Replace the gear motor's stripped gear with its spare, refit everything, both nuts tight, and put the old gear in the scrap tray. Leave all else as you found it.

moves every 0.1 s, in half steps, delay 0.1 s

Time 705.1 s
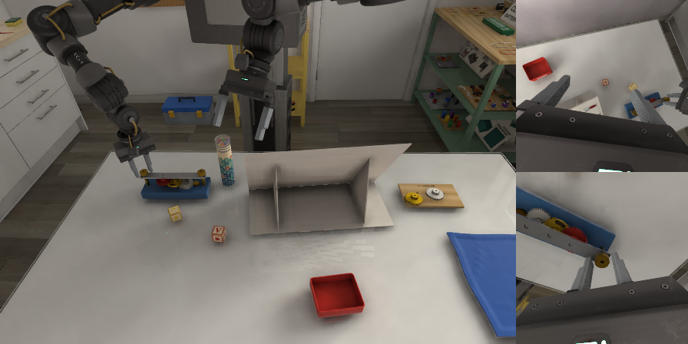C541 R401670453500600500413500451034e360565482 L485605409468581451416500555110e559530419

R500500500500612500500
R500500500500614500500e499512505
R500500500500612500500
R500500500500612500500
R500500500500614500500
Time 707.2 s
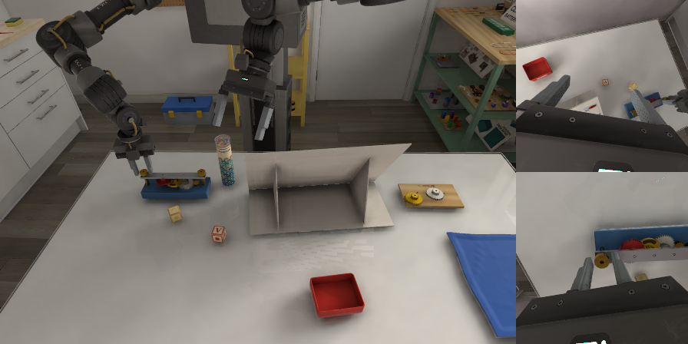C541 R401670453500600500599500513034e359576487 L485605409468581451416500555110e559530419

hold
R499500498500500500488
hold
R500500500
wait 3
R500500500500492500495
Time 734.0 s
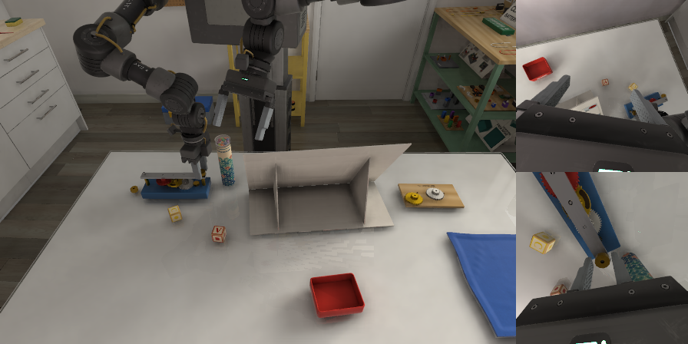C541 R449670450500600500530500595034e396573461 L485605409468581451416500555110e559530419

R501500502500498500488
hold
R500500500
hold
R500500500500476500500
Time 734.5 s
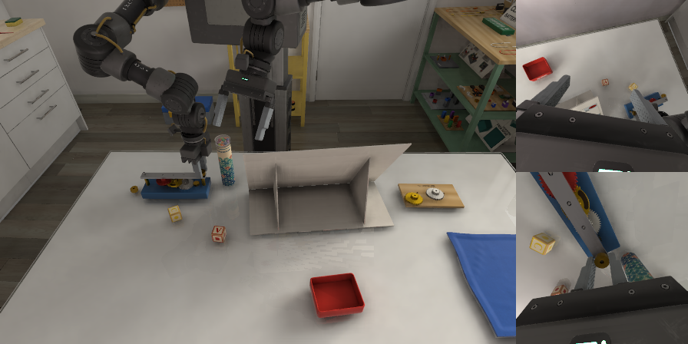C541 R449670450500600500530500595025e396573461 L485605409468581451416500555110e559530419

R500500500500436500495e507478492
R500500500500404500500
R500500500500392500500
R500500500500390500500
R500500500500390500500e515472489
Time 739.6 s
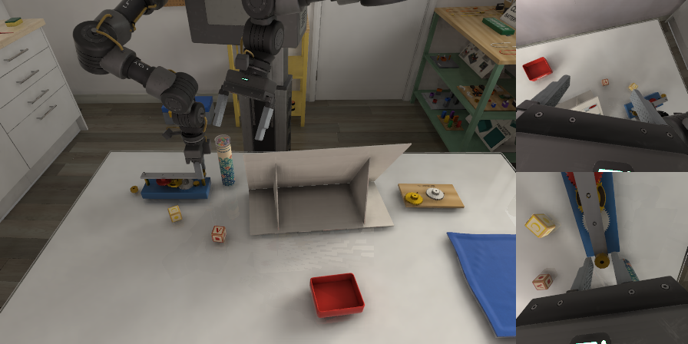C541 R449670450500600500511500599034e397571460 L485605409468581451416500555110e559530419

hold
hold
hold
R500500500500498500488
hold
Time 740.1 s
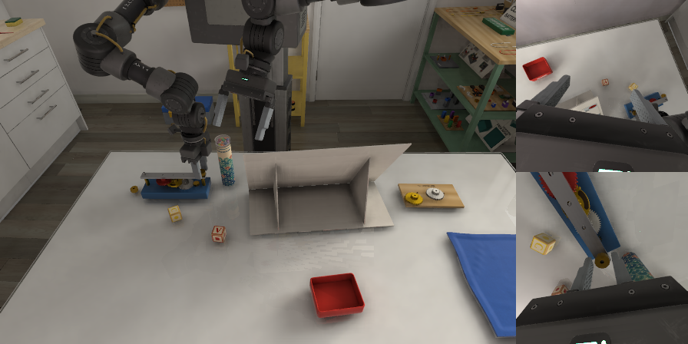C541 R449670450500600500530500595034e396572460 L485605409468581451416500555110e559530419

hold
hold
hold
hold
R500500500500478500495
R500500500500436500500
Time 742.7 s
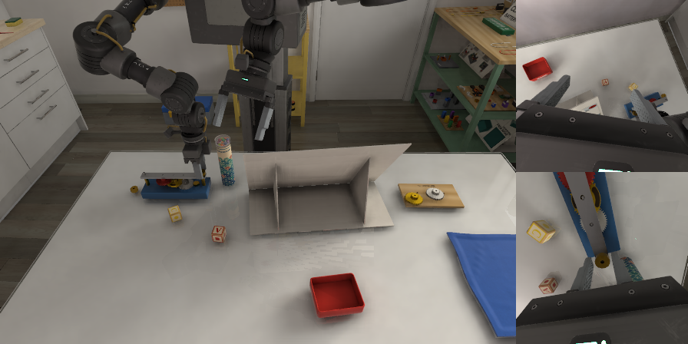C541 R449670450500600500519500598034e397571460 L485605409468581451416500555110e559530419

R500500500
hold
R500500500500500500488
hold
hold
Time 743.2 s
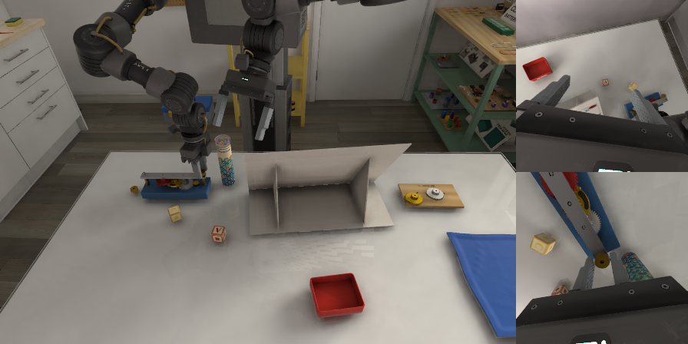C541 R449670450500600500530500595025e396572460 L485605409468581451416500555110e559530419

hold
R500500500500476500500
R500500500500434500495e505478493
R500500500500402500500
R500500500500390500500
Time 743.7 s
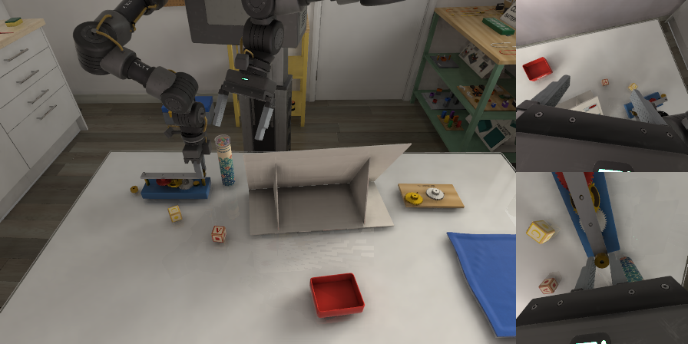C541 R449670450500600500501500600025e397571460 L485605409468581451416500555110e559530419

R500500500500390500500
R500500500500390500500e516472488
R500500500500390500500
R500500500500390500500
R500498500500414500514
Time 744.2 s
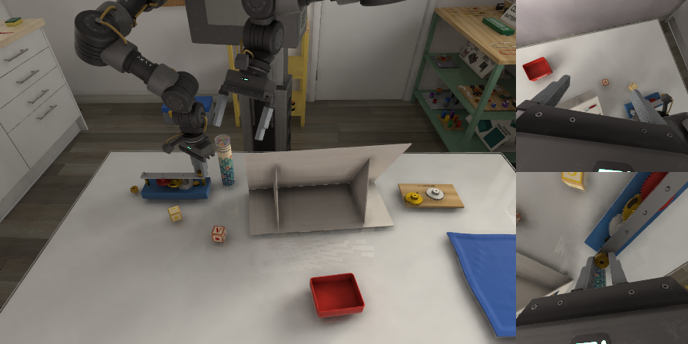C541 R449670450500600500417500556025e400564457 L485605409468581451416500555110e559530419

R500498500498454501509
hold
R500500500500500500500
R500500500500524500500
R500500500500566500500e491512505
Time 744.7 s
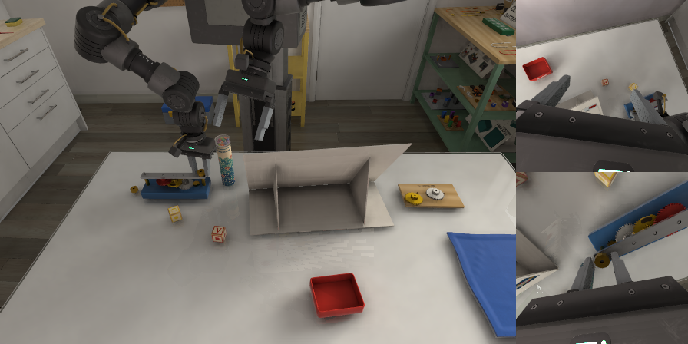C541 R449670450500600500405500531034e402562456 L485605409468581451416500555110e559530419

R500500500500598500500
R498500501500610500500
R498500501500612500500e483526510
R500500500500610500500
R500500500500610500500
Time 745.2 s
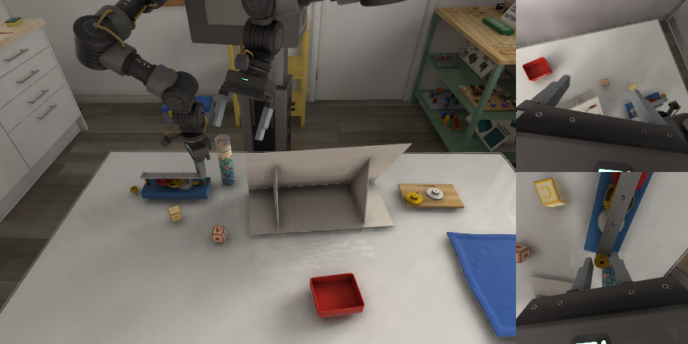C541 R449670450500600500463500593034e398567458 L485605409468581451416500555110e559530419

R500500500500608500500e492524509
R500500500500586500500
R500500500500544500500
R500500500
hold
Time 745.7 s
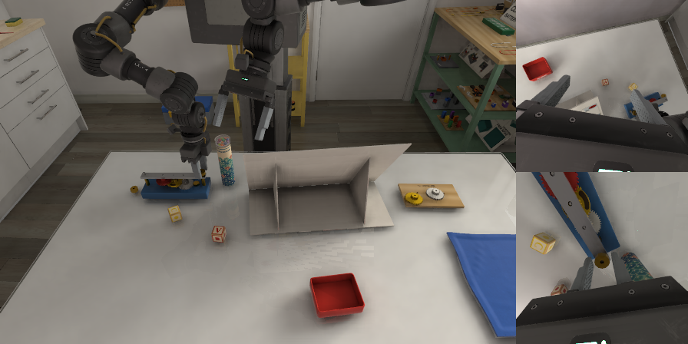C541 R449670450500600500530500595034e396572460 L485605409468581451416500555110e559530419

R500500500500500500488
hold
hold
R500500500
R500500500500476500500
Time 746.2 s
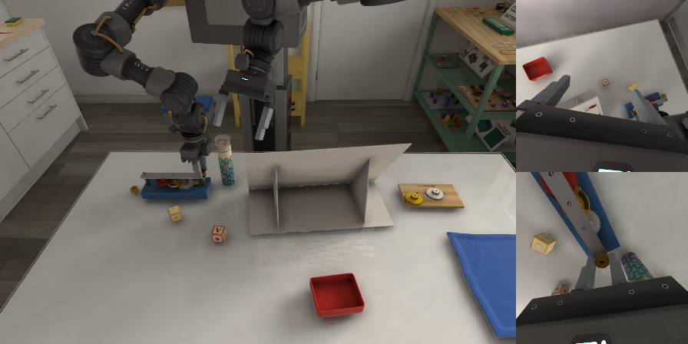C541 R449670450500600500530500595025e396572460 L485605409468581451416500555110e559530419

R500500500500434500496
R500500500500402500500e510474490
R500500500500392500500
R500500500500390500500
R500500500500390500500
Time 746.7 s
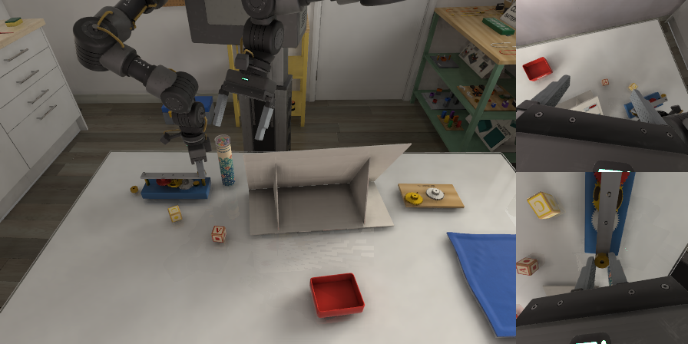C541 R449670450500600500463500593025e398568459 L485605409468581451416500555110e559530419

R500500500500390500500e521470488
R500500500500390500500
R500500500500412500514
R500500500498456501509
hold
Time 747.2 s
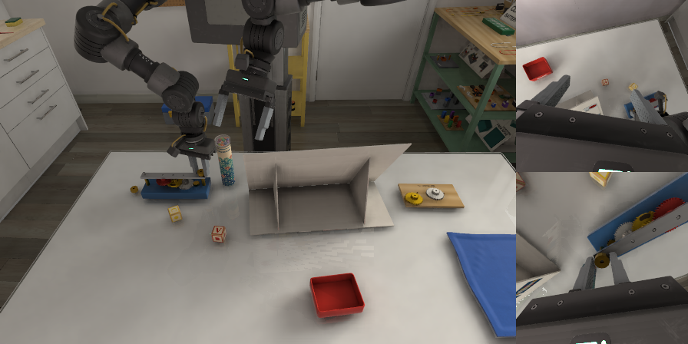C541 R449670450500600500405500532036e402562456 L485605409468581451416500555110e559530418

R500498500500500500500
hold
R500500500500500500500
R500500500500524500500
R500500500500566500500
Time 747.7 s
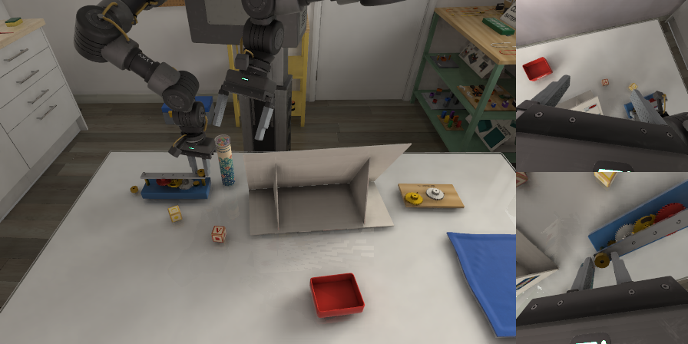C541 R449670450500600500405500531034e402561456 L485605409468581451416500555110e559530418

R498500501500596500500e486522508
R498500501500608500500
R500500500500610500500
R500500500500610500500
R500500500500610500500e491522508
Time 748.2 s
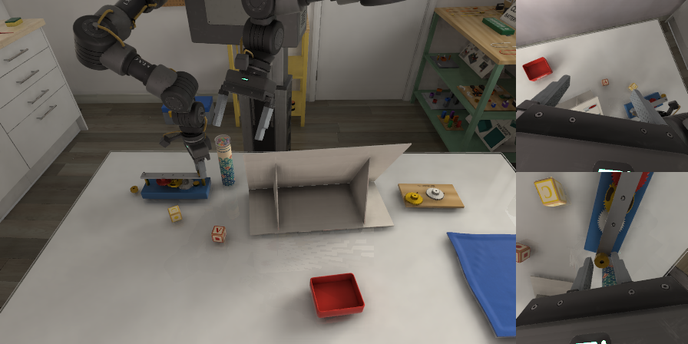C541 R449670450500600500462500593034e398567458 L485605409468581451416500555110e559530418

R500500500500612500500
R500500500500586500500
R501500502500546500500
hold
R500500500
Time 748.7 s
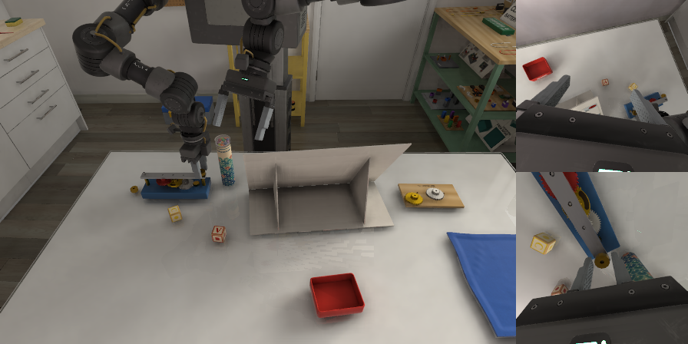C541 R449670450500600500530500595034e396572460 L485605409468581451416500555110e559530419

hold
R500500500500500500488
R500500500
hold
hold
R500500500500492500500
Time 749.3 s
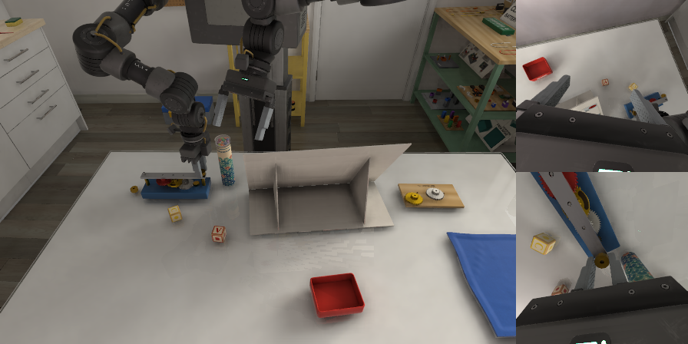C541 R449670450500600500530500595025e396572460 L485605409468581451416500555110e559530419

R500500500500456500500
R500500500500416500496
R500500500500394500500e512470489
R500500500500390500500
R500500500500390500500
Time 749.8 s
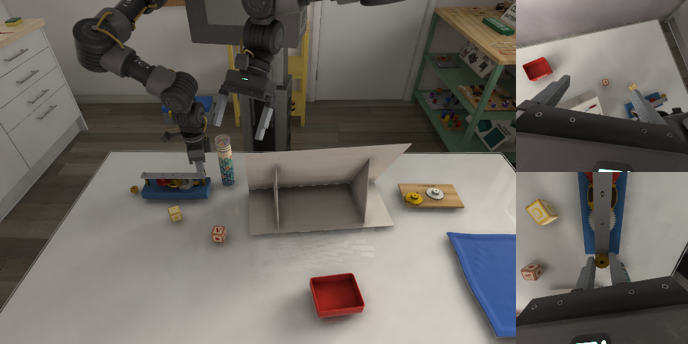C541 R449670450500600500472500596025e397569459 L485605409468581451416500555110e559530419

R500500500500390500500
R500500500498392501500e519472489
R500500500498396501514
R500500500500432500509
R500500500500472500500
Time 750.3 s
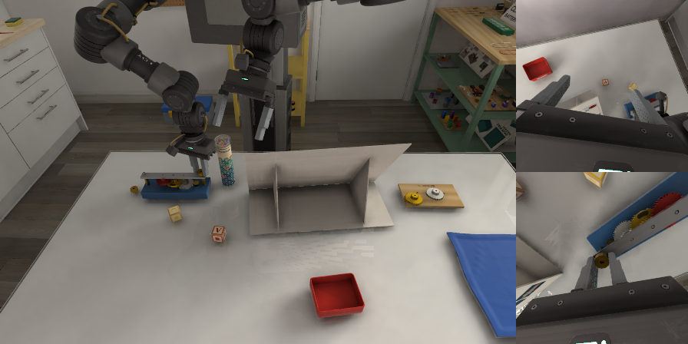C541 R449670450500600500406500535030e401562457 L485605409468581451416500555110e559530419

hold
R500498500500508500500
R500498500500544500500
R500500500500584500500
R500500500500606500500e484524509
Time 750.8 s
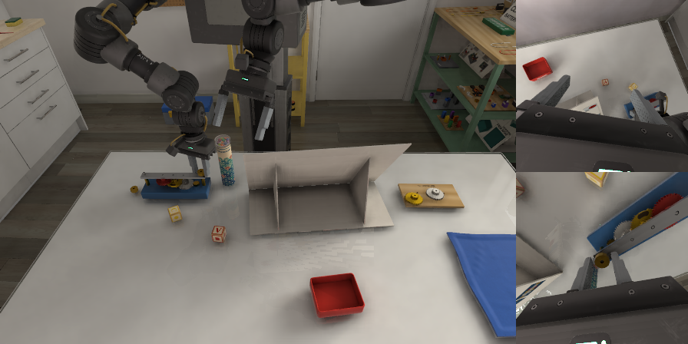C541 R449670450500600500412500548034e401562457 L485605409468581451416500555110e559530419

R498500501500610500500
R498500501500610500500
R501502502500610500500e492528509
R500500500500610500500
R500500500500604500500
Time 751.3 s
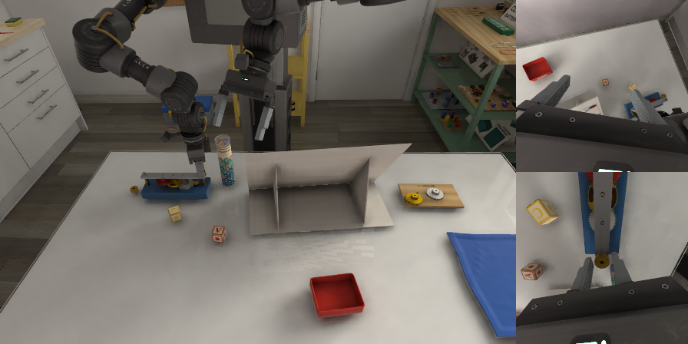C541 R449670450500600500490500600034e397569459 L485605409468581451416500555110e559530419

R500500500500568500500
hold
hold
R500500500500500500488
hold
hold
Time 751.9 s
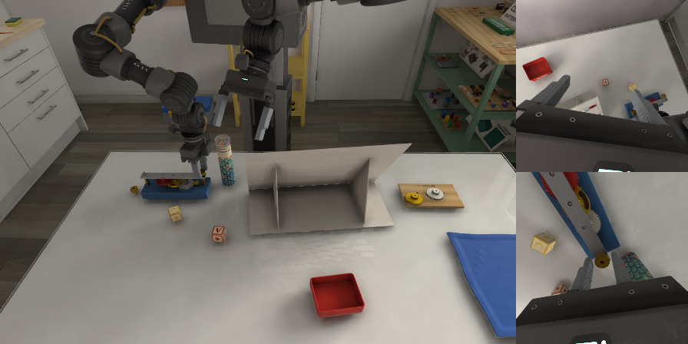C541 R449670450500600500530500595034e396573461 L485605409468581451416500555110e559530419

hold
R500500500500492500500
R500500500500456500500e508486493
R500500500500416500495
R500500500500394500500
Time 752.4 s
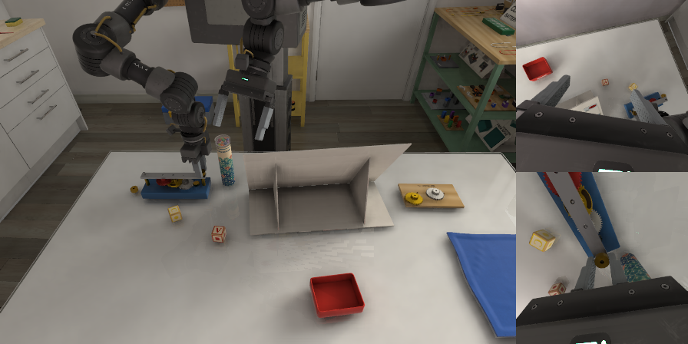C541 R449670450500600500519500598025e396571460 L485605409468581451416500555110e559530419

R500500500500392500500e516472488
R500500500500390500500
R500500500500390500500
R500500500498388501500
R500500500498398501515
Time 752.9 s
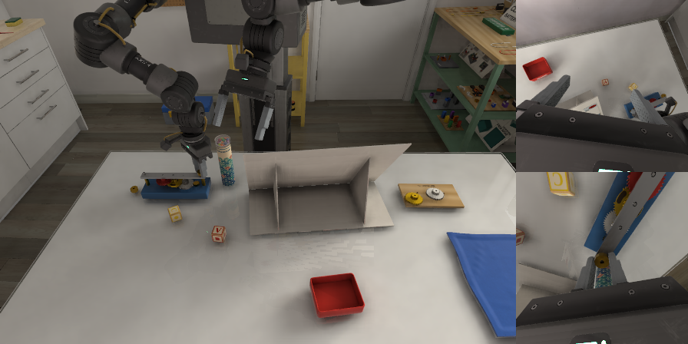C541 R449670450500600500430500571025e399565458 L485605409468581451416500555110e559530418

R500500500500434500509e514478492
R500500500500474500500
hold
R500498500500506500500
R500498500500544500500
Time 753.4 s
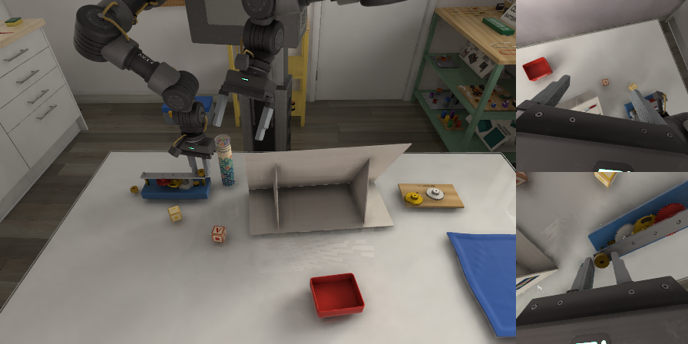C541 R449670450500600500405500530034e402561456 L485605409468581451416500555110e559530419

R500500500500584500500
R498500501500606500500
R498500501500610500500
R500500500500610500500e489524509
R500502500500610500500
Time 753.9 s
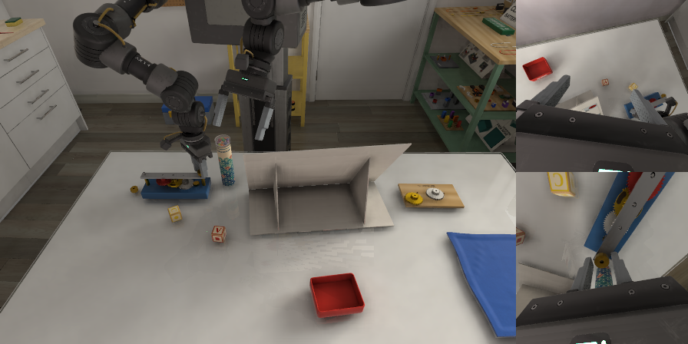C541 R449670450500600500445500584034e398566458 L485605409468581451416500555110e559530419

R500500500500610500500
R501500502500604500500
R500500500500566500500
R498500501500528500500
hold
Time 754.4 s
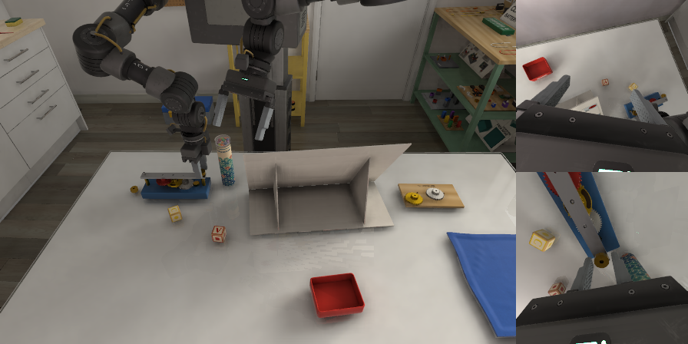C541 R449670450500600500528500596034e396573461 L485605409468581451416500555110e559530419

R500500500500500500488
hold
hold
hold
R500500500500492500500e507492496
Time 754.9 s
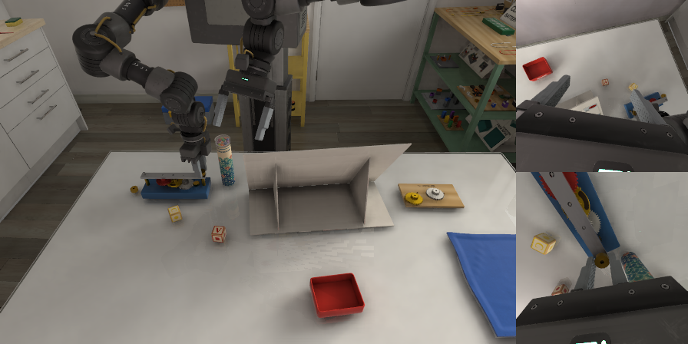C541 R449670450500600500530500595025e396573461 L485605409468581451416500555110e559530419

R500500500500456500495e509482492
R500500500500416500500
R500500500500394500500
R500500500500390500500
R500500500500390500500
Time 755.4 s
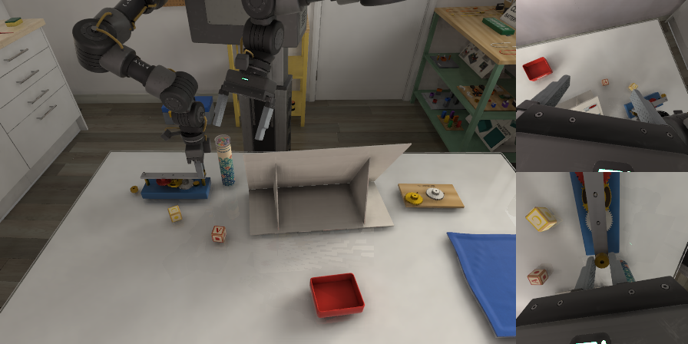C541 R449670450500600500482500598025e397569459 L485605409468581451416500555110e559530418

R500500500500390500500e516470488
R500500500500388500500
R501500502498398501514
R500500500498434501509
R500500500500472500500
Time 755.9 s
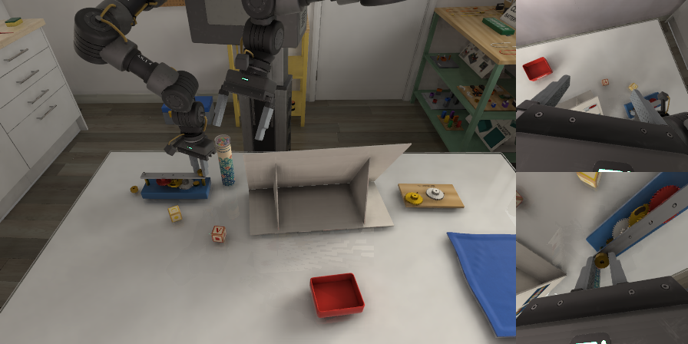C541 R449670450500600500409500541025e401562457 L485605409468581451416500555110e559530419

hold
hold
hold
R500500500500508500500
R500500500500544500500
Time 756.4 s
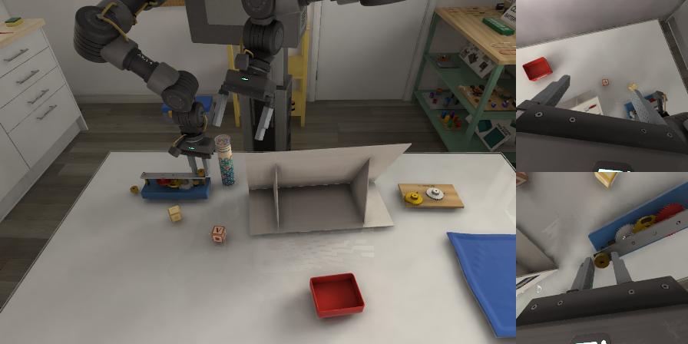C541 R449670450500600500404500529034e401562456 L485605409468581451416500555110e559530419

R500500500500584500500e491516505
R501500502500606500500
R499500503500612500500
R498500501500610500500
R500500500500610500500e492526509
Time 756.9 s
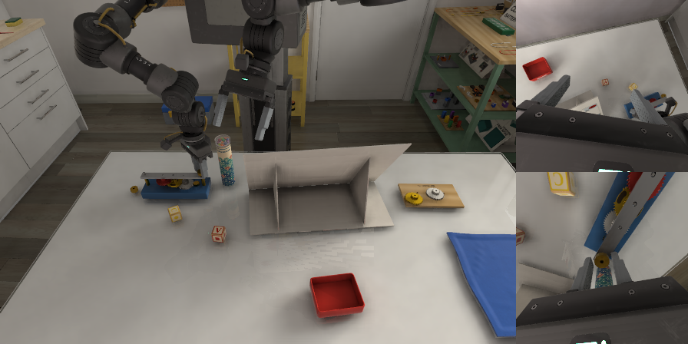C541 R449670450500600500445500584034e399566458 L485605409468581451416500555110e559530419

R500500500500610500500
R500500500500602500500
R500500500500566500500
R500500500500528500500
hold
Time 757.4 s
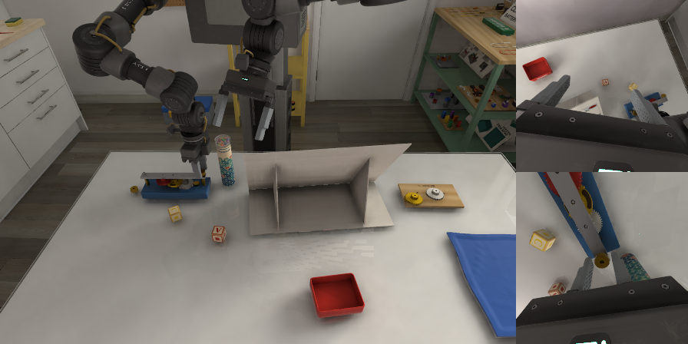C541 R449670450500600500528500596034e396572461 L485605409468581451416500555110e559530419

hold
hold
R500502500500500500488
hold
hold
hold
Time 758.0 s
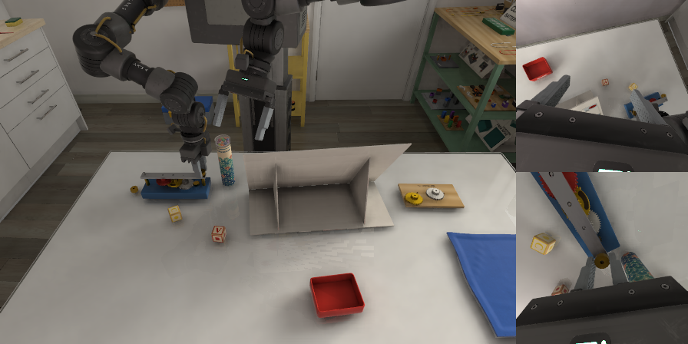C541 R449670450500600500530500595026e396573461 L485605409468581451416500555110e559530419

R500500500500492500500
R500498500500456500495e508484493
R500498500500416500500
R500498500500394500500
R500498500500390500500e514470488
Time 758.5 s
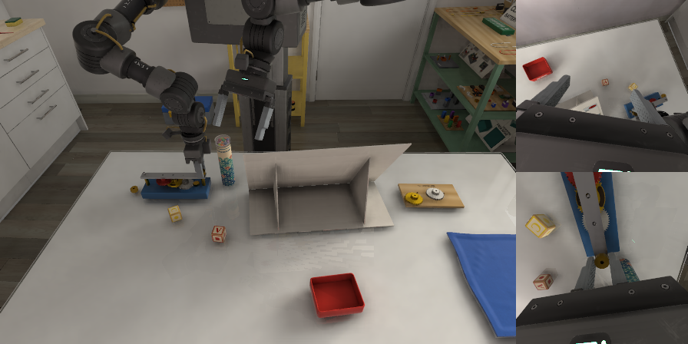C541 R449670450500600500492500600025e397570460 L485605409468581451416500555110e559530418

R500498500500390500500
R500498500500390500500
R500498500500388500500
R500498500498396501515
R500498500498434501509e512478493
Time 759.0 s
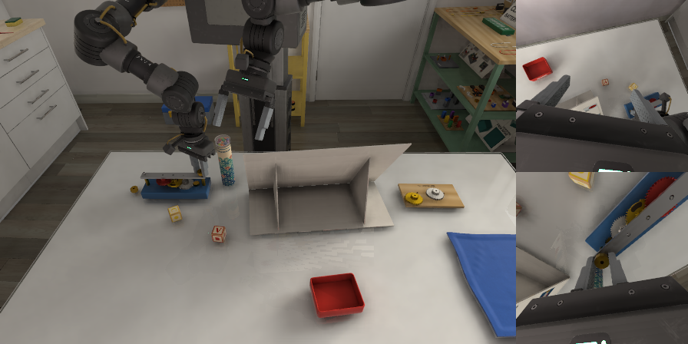C541 R449670450500600500412500548025e400564457 L485605409468581451416500555110e559530419

R500498500500474500500
hold
hold
hold
hold
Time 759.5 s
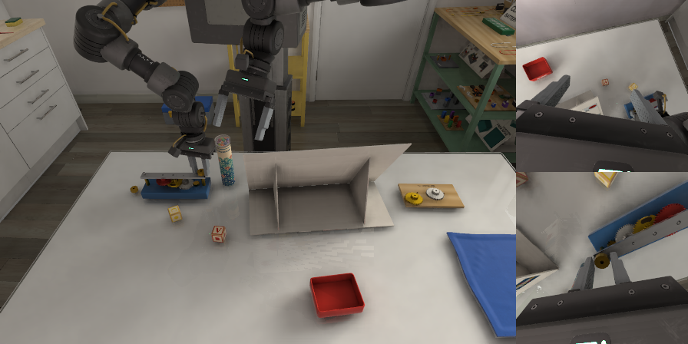C541 R449670450500600500405500530034e402561456 L485605409468581451416500555110e559530418

hold
R498500501500508500500
R498500501500544500500
R501500502500584500500
R500500500500604500500
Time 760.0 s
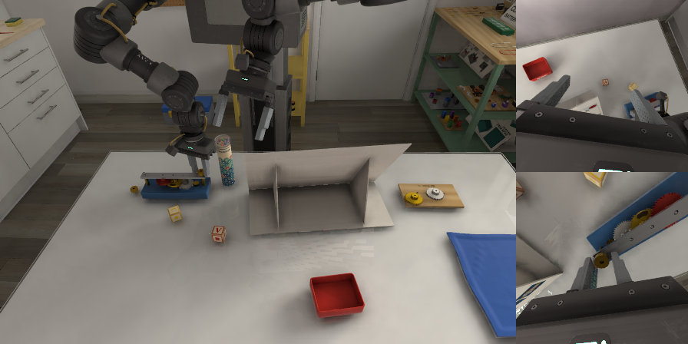C541 R449670450500600500412500548034e401562457 L485605409468581451416500555110e559530418

R498502501500610500500e491524508
R500502500500610500500
R501500502500608500500
R500498500500610500500
R500500500500604500500
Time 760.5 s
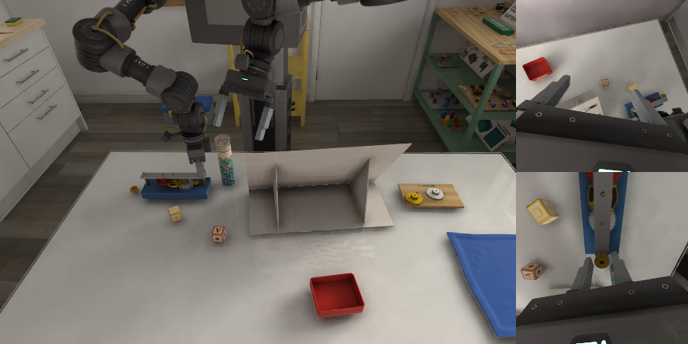C541 R449670450500600500491500600034e397569459 L485605409468581451416500555110e559530419

R500500500500566500500
R500500500500526500500
R500500500
R500500500500500500487
hold
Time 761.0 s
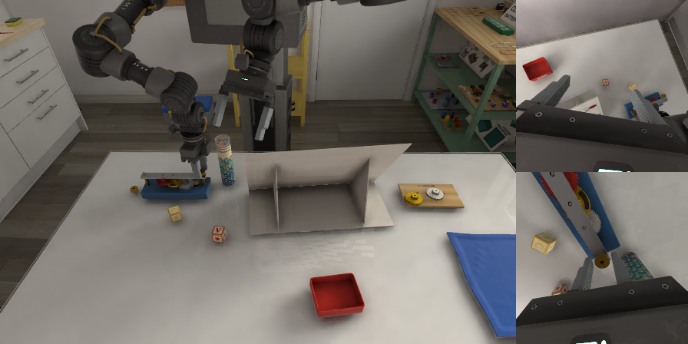C541 R449670450500600500530500595034e396573461 L485605409468581451416500555110e559530419

R500500500
hold
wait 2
R500500500500494500495
R500500500500456500500e508484493
R500500500500416500500
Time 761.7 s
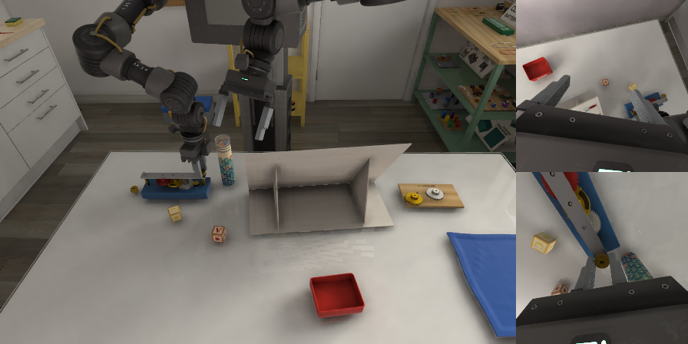C541 R449670450500600500529500596025e396573461 L485605409468581451416500555110e559530419

R500500500500394500500
R500500500500392500500
R500500500500390500500e518472487
R500500500500390500500
R500500500498388501500
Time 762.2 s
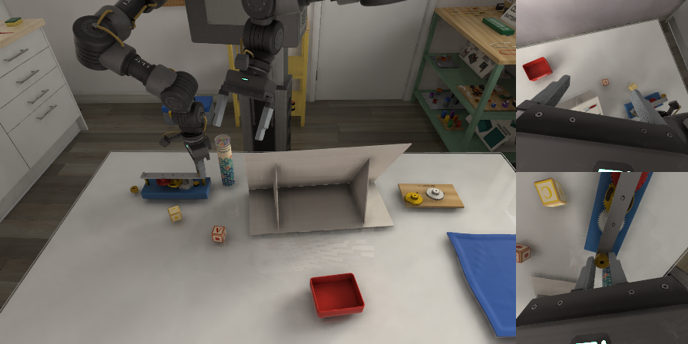C541 R449670450500600500446500584025e399566458 L485605409468581451416500555110e559530418

R500500500498398501515
R500500500500432500509
hold
hold
hold
